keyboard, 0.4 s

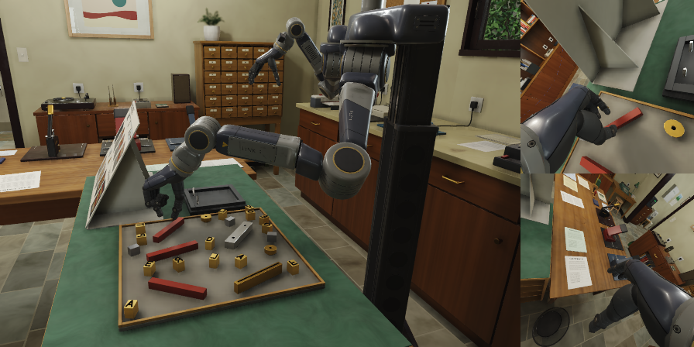R 20 134 1557, 0 100 0, -96 0 29, 96, tips 15 -12 123, 21 106 124, 4 106 125, -13 107 122, -28 104 102. L -219 384 828, 0 100 0, 94 0 -34, 13, tips 15 -27 124, 15 -66 126, 6 -43 74, -10 -40 66, -21 -39 60. Base. Camera 446, 1 32 95, 100 -2 0

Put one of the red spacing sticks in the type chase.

L> d3 f7 w2 e1
